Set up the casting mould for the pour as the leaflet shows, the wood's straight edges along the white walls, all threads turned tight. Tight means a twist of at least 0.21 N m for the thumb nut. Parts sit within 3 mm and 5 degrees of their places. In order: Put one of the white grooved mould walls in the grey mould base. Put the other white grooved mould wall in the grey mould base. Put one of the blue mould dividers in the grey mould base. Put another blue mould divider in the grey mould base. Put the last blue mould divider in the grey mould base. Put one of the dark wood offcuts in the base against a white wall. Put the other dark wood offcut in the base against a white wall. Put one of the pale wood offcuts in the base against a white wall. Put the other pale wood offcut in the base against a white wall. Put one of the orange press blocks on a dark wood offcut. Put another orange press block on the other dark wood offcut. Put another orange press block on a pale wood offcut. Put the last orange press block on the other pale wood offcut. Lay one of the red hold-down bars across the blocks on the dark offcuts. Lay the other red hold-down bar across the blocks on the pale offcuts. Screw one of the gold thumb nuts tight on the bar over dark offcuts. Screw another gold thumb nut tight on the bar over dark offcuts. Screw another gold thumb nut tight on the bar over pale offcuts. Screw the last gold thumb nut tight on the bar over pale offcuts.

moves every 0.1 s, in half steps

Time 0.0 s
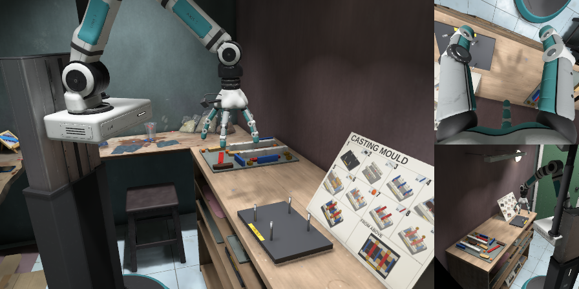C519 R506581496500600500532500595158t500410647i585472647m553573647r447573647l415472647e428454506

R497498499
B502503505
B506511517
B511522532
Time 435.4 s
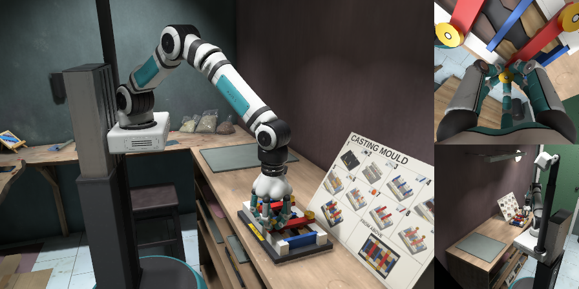C519 R531628442500600500504500400024t500480647i519494646m512515647r489517647l480494647e470509501

R494496502502604499500
R495496504500606500500
R495496504500606500500
R497496503500604500500m487487490l515504492
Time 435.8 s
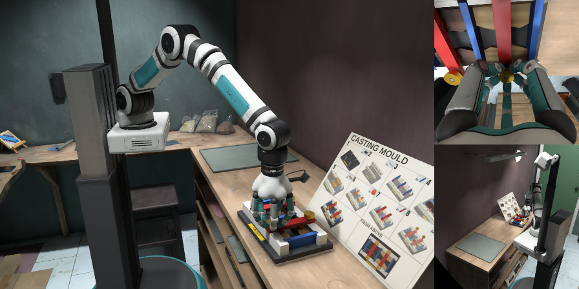C519 R531628442500600500438500421024t500480647i519494646m512515647r489516647l480494647e469509501

R497496503502604499500
R497496503502604499500
R497494503500606500500
R497494503500606500500
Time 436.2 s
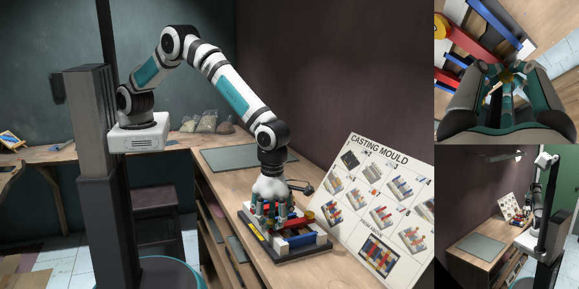C519 R531628442500600500400500499024t500479647i519494646m511515647r489516647l480493647e469509501

R497496503500602500500t500510495i488504493m490489492r506487493l513505493
R497494503500570500500t500504498i495502497m496495497r502495497l506502497
R497494503500528500500t500499500i501500500m501500500r500501500l501500500
R499496503500506500500m500501500l499500500
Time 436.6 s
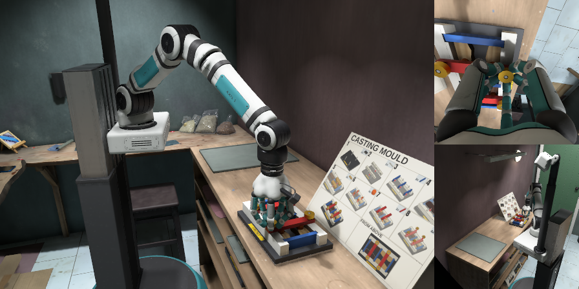C519 R531628442500600500413500549026t500478647i520493646m512515647r488517647l479493647e469509501

Rm500501500r500501500
R498496501500500500500t500500499i501500500m500501500r499500500
Rt500498499i502500499m501502499r498501499l498499499
Rt500495499i505498499m504505499r496504499l495498499
R497498503500492500500t500495500i504499500r497504500
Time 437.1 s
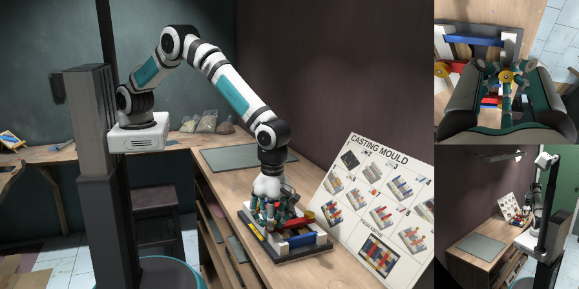C519 R531628442500600500413500549030t500476646i522493646m513517647r487518646l477492647e470509501

R499498503500456500500t500498500m502504500l497499500
R499498503500416500500
R498498501500398500500
R496498501500396500500
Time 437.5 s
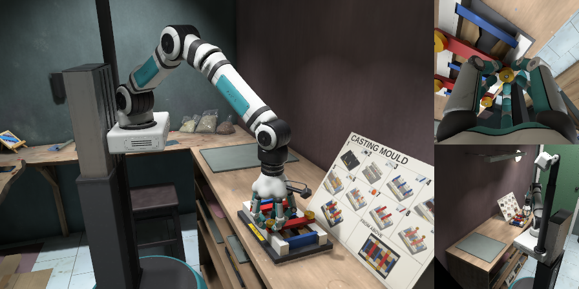C519 R531628442500600500400500498038t500473646i525492646m516522646r485521647l474491646e470509501

R496498501500396500500
R499496503500396500500
R499496503499396498500
R498498501499394498500
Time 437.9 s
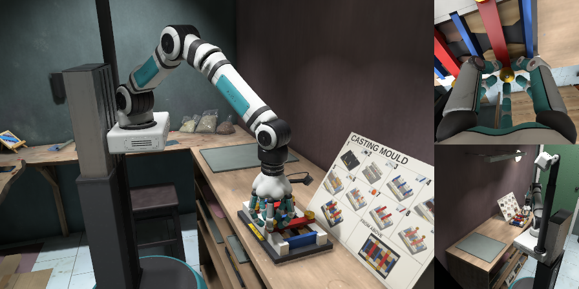C519 R531628442500600500431500427038t500473646i525492646m516522647r485522647l474491646e470509501

R498498501500394500500
R498498501498396501500
R499498503498396501500
R499496503500396500500
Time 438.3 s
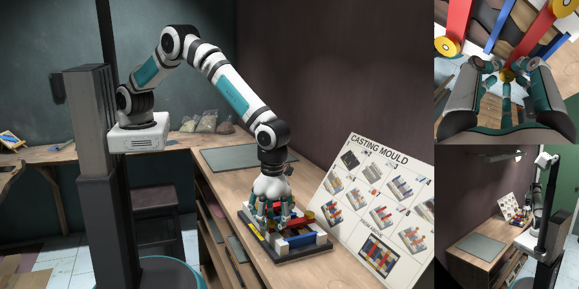C519 R531628442500600500494500400038t500473646i525492646m516522647r485522647l474491646e470509501

R498496501500394500500
R496498501500394500500
R496498501500396500500
R498498501500396500500
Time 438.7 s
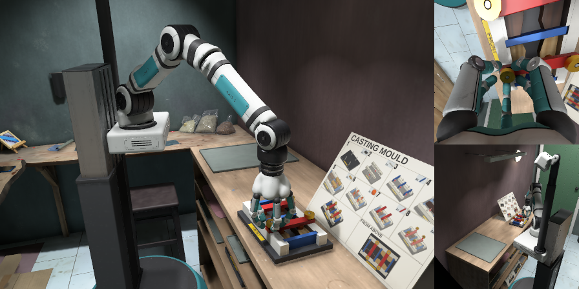C519 R531628442500600500575500434038t500473646i525492646m516522647r485522647l474491646e469509501

R499498503498396501500
R499498503498396501500
R499496503500394500500
R498496501500394500500
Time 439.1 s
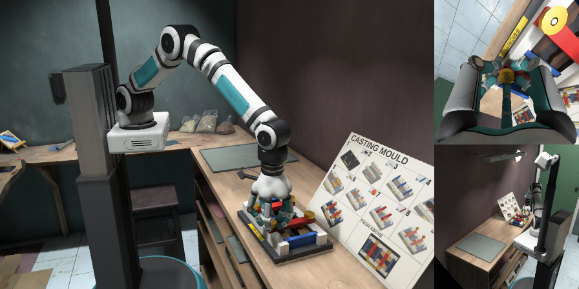C519 R531628442500600500600500508038t500473646i525492646m516522647r485522647l474491646e470509501

R498498501500396500500
R499498503500396500500
R497498503500396500500
R496498501498396501500
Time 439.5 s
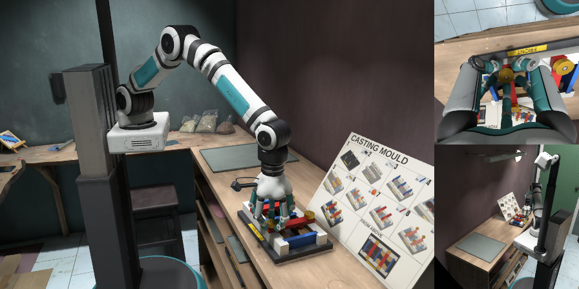C519 R531628442500600501564500577038t500473646i525492646m516522647r485522647l474491646e470509501

R498498501498394501500
R499496503500394500500
R499496503500396500500
R498498501499396498500
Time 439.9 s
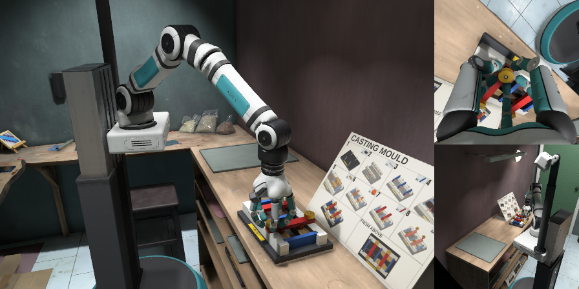C519 R531628442500600500489500599038t500473646i525492646m516522647r485522647l474491646e470509501

R498498501499414498500t500503500i498500500m499497500r502497500l502501500
R496498501500456500500t500504500i496501500m498496500r503496500l504502500
R497498503500488500500t500504500m497496500r503495500l504502500
R499498503500498500500t500504500i496501500m497496500r503495500l504502500
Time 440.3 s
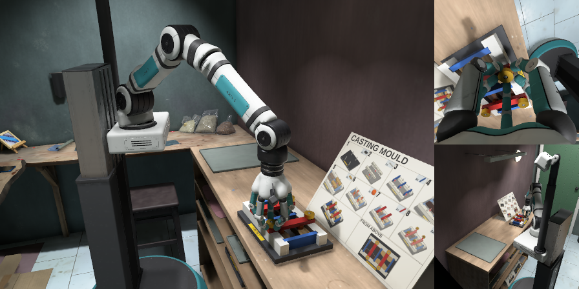C519 R531628442500600500451500587031t500477646i523493646m514519647r487518647l477493647e470509501

Rt500504500i496501500m497496500r503495500l505501500
Rt500499500i496501500m497496500r501499499l505501500
Ri498501500m497496500l501500500
R496498501500520500500t500508496i491503495m494492495r507489494l510503495
